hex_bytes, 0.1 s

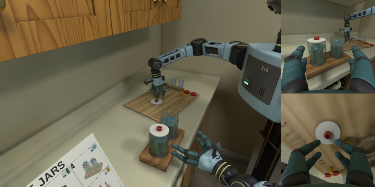R 108 548 1049, 15 99 5, -33 0 94, 36, tips 18 -26 131, 19 26 131, -19 26 131, -19 -26 131. L 169 485 509, -54 0 84, 84 0 54, 112, tips 19 66 131, 19 -66 131, -19 -66 131, -19 66 131. Base. Camera 622, -1 46 89, 100 3 0

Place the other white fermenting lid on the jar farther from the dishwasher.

811800860800800800AE3800800800800800800800800800800800800800800800800800800000800800800800800800800800800800800800800800800
